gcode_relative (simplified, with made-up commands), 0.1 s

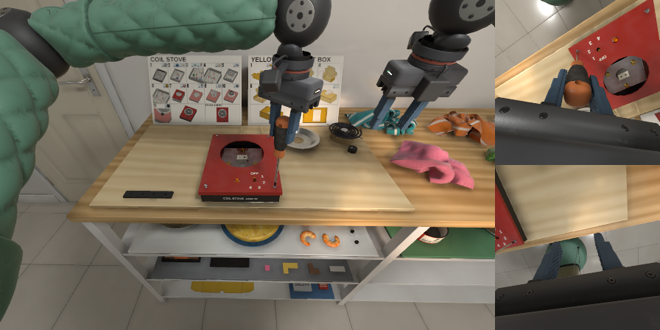R 529 -301 264, 14 0 -99, 0 -100 0, 50. L 516 -71 242, -2 2 -100, 68 73 0, 32. Base. Camera 146 -2 475, 75 1 -66, 2 -100 0

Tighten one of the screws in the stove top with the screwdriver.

T2 G91 G1 X0.2 Y0.6 Z0.0 A0.0 B0.0 C12.3 S22.8
